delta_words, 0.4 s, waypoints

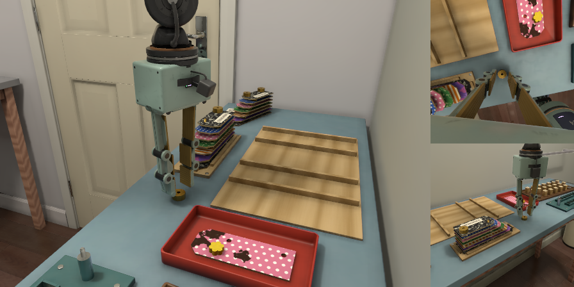R -74 342 587, 0 100 0, -67 0 -74, 38. Camera 1302, 0 41 91, 100 -1 0

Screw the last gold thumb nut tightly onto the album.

R down 19
